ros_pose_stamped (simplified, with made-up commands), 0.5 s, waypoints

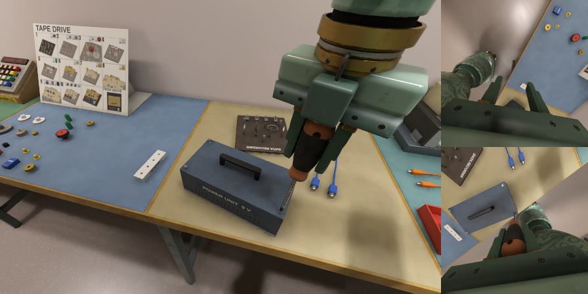R 379 -114 1075, 1 1 -100, -64 -77 -1, 33. L 439 362 1123, -1 -1 -100, 100 0 -1, 50. Base. Head 0 43. Camera 204 0 1253, 73 0 -68, 0 -100 0
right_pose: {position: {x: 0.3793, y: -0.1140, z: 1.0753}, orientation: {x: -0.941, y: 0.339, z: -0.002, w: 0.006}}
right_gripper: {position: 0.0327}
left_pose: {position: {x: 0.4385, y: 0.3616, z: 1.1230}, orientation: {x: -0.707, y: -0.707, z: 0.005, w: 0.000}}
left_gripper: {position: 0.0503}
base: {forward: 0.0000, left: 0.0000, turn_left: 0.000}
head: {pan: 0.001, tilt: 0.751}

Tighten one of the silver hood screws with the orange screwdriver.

right_pose: {position: {x: 0.3782, y: -0.1150, z: 1.0728}, orientation: {x: -0.703, y: 0.711, z: 0.001, w: 0.005}}
right_gripper: {position: 0.0000}
left_pose: {position: {x: 0.4393, y: 0.3614, z: 1.1229}, orientation: {x: -0.707, y: -0.707, z: 0.005, w: 0.001}}
